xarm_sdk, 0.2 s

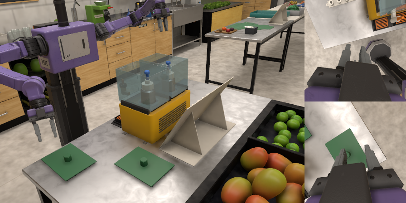R 573 -469 161, 46 -18 -87, -38 -93 0, 48. L 475 428 427, 27 -12 -96, -40 -92 0, 26. Base. Camera 1455 -805 718, -60 66 -45, 76 65 -4
right.set_servo_cartesian([573.0, -469.5, 160.7, -179.8, -29.4, -22.2])
right.set_gripper_position(437)
left.set_servo_cartesian([474.5, 428.3, 427.2, 179.9, -17.1, -23.7])
left.set_gripper_position(231)
base.move(0.0, 0.0, 0.0)

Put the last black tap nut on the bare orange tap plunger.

right.set_servo_cartesian([585.2, -539.7, 132.5, -179.6, -29.9, -20.7])
left.set_servo_cartesian([474.6, 428.4, 427.0, 179.9, -17.1, -23.7])
